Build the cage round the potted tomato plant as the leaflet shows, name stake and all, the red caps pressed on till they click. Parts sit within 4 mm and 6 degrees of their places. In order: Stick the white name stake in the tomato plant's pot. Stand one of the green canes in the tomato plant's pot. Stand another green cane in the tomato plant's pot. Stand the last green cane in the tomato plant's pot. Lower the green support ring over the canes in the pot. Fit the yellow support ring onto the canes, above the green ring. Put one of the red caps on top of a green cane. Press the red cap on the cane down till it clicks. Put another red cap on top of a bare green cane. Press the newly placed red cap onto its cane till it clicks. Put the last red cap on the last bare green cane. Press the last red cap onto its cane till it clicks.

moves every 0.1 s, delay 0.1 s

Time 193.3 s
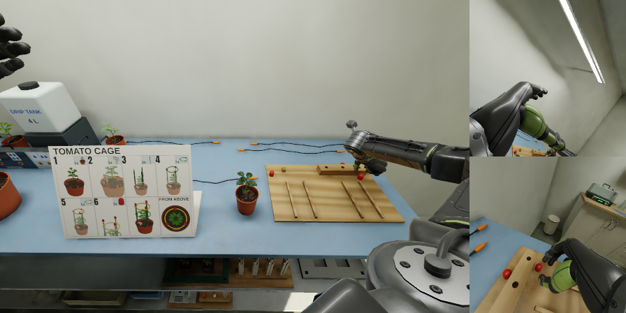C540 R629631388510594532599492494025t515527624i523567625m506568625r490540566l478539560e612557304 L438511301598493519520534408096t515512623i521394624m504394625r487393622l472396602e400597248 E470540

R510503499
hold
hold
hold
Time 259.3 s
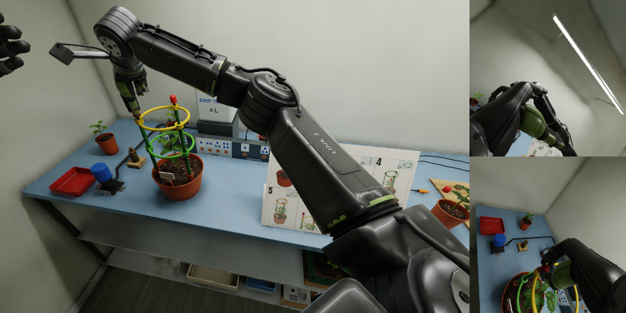C540 R431560374497600504446495584012t515533624i524560625m506561625r490543556l478542550e517537331 L439510300598493519520534408096t515512623i521394624m504394625r487393622l472396602e400596247 E470540

Rt500497500i500505500m500504500
Rt500494500i500507500m500507500r500499502l500499501
Ri499506500m500506500r500498506l501498505
Ri499503500m500503500r500499504l500499504
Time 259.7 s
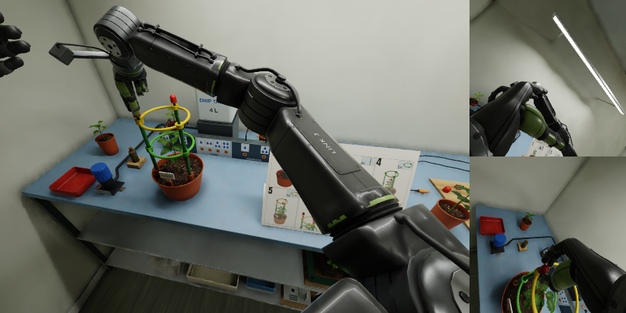C540 R431560374497600504446495584023t515528625i524566626m506566626r490542557l478541551e517537331 L439510300598493519520534408096t515512623i521394624m504394625r487393622l472396602e400596248 E470540

Rt500499500r500499503l500500504
Rr500499505l501499504
Rm501499500l501499504
R501497499r500500504l501499503
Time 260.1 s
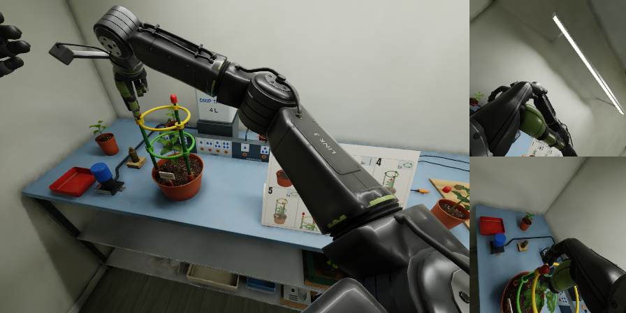C540 R431560374497600504446495584027t515526625i523568626m506568626r490540563l479540557e517537331 L439510300598493519520534408096t515512623i521394624m504394625r487393622l472396602e400596248 E470540

R501495499
R502488499
R504480499
R508474499500502500500
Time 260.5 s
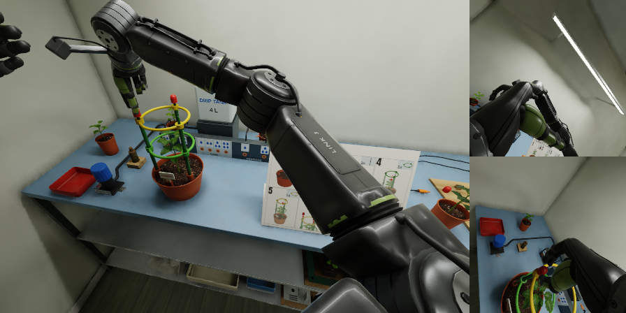C540 R431557374497600504446495584026t515526625i523568626m507567626r490540566l479539559e516536331 L439510300598493519520534408096t515512623i521394624m504394625r487393622l472396602e401596247 E470540

R515473501500504500500
R525479504500506500500
R536490508500507501500e527496509
R542502511500508501500
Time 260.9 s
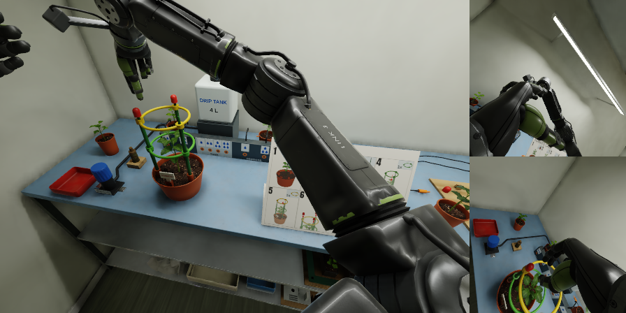C540 R439548375497600505452495588026t515526625i523568626m507567626r490540566l479539559e519531330 L439510300598493519520534408096t515512623i521394624m504394625r487393622l472396602e401596248 E470540

R546510512500508500500
R545514511500507500500
R546516510500507501500
R545515509500506501500
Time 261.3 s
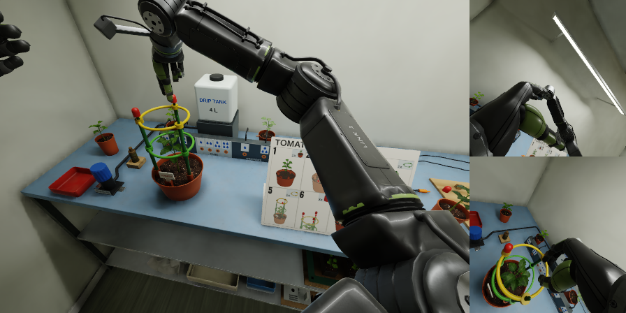C540 R458552380497600505462494592026t515526625i523568626m507567626r490540566l479539559e535534336 L439510300598493519520534408096t515512623i521394624m504394625r487393622l472396602e400596247 E470540

R544514508500506500500e539510503
R538511506500506500500
R530507503500504500500
R519504501500502500500
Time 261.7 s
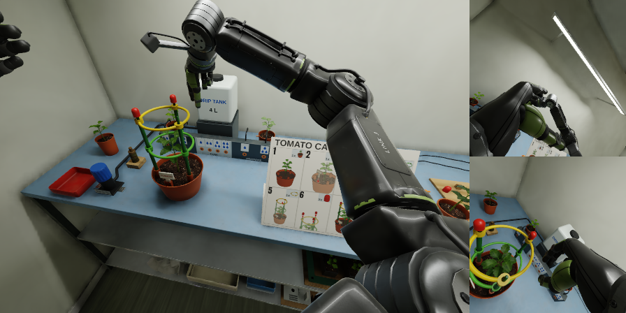C540 R475558384496600506471493595026t515526625i523568626m507567625r490540566l479539559e552539338 L439510300598493519520534408096t515512623i521394624m504394625r487393622l472396602e400596247 E470540

R508501500
hold
hold
hold
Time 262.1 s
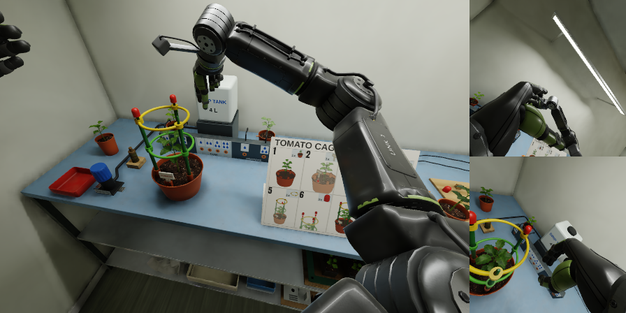C540 R478559385496600506472493596026t515526625i523568626m507567626r490540566l479539559e556541338 L439510300598493519520534408096t515512623i521394624m504394625r487393622l472396602e400596248 E470540

hold
R499498498
hold
hold
hold
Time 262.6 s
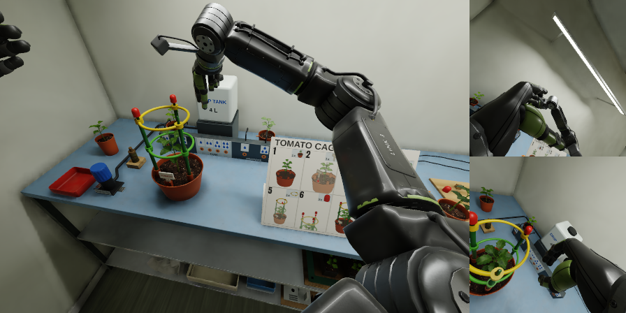C540 R478559385496600506472493596026t515526625i523568626m507567626r490540566l479539559e556540338 L439510300598493519520534408096t515512623i521394624m504394625r487393622l472396602e400596248 E470540

B499499500
B495495500
B488489500
B482483500
B476478500
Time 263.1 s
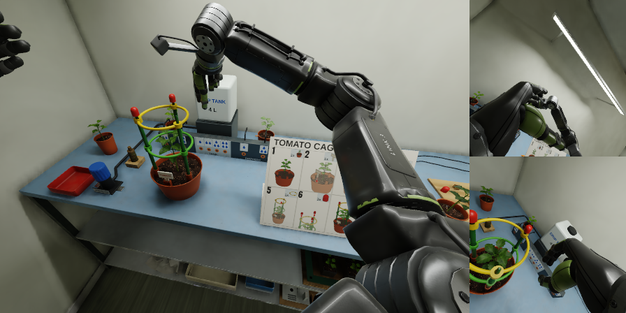C540 R478559384496600506472493596026t515526625i523568626m507567626r490540566l479539559e558540337 L439510300598492519520534408096t515512623i521394624m504394625r487393622l472396602e402596247 E470540

B471473500
B466468500
B462464500
B458460500
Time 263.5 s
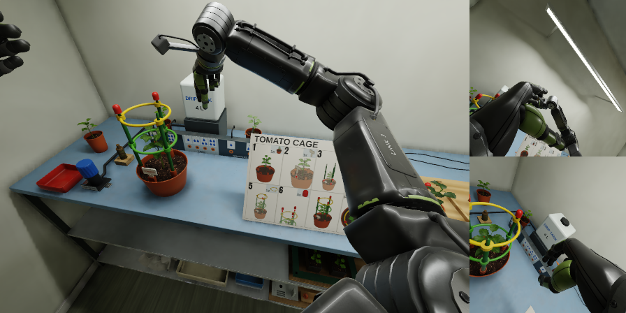C540 R479559384496600506472493596026t515526625i523568626m507567626r490540566l479539559e557540338 L439510300598493519520534408096t515512623i521394624m504394625r487393622l472396602e401596247 E470540

B454457500
B452455500
B449453500
B448452500
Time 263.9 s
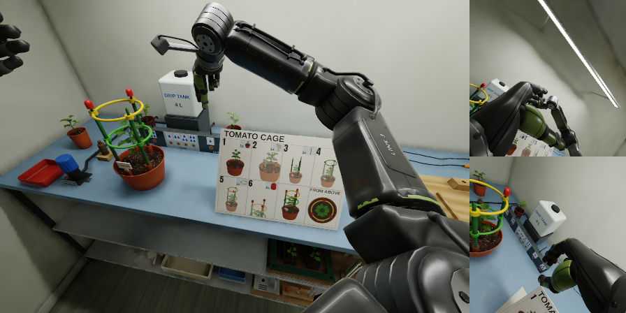C540 R478559384496600506472493596026t515526625i523568626m507567626r490540566l479539559e557540337 L439510300598493519520534408096t515512623i521394624m504394625r487393622l472396602e401596247 E470540

B448451500
B449451500
B449452500
B451454500
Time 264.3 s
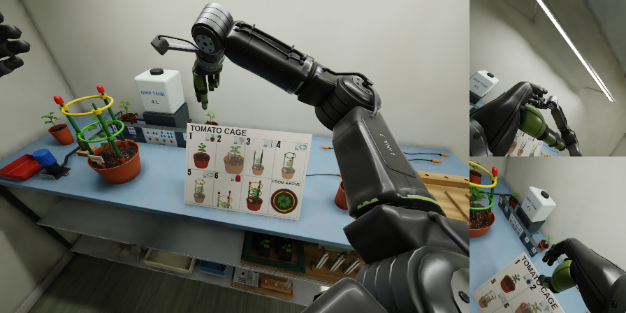C540 R478559385496600506472493596026t515526625i523568626m507567626r490540566l479539559e556540338 L439510300598493519520534408096t515512623i521394624m504394625r487393622l472396602e400596248 E470540

B454457500
B457459500
B460463500
B465467500
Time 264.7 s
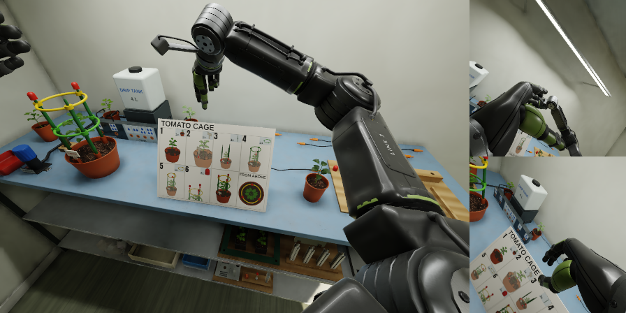C540 R478559385496600506472493596026t515526625i523568626m507567626r490540566l479539559e555541338 L439510301598493519520534408096t515512623i521394624m504394625r487393622l472396602e399596248 E470540

B470472500
B475476500
B480482500
B486487500
